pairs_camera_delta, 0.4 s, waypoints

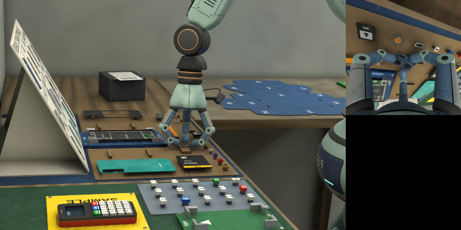R 30 73 1375, -6 99 12, 0 12 -99, 35, tips 0 -26 132, 21 12 132, -22 13 132. Base. Camera 435, 6 -96 -26

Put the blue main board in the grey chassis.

position x=-16 y=-24 z=-4 rotation rx=+0.5 ry=-0.1 rz=+0.6 grip=-3 thumb thumb_x=+0 thumb_y=+2 thumb_z=-1 index index_x=-1 index_y=+0 index_z=+0 middle middle_x=+1 middle_y=+0 middle_z=-1 | base forward=+0 left=+1 turn_left=+0.0
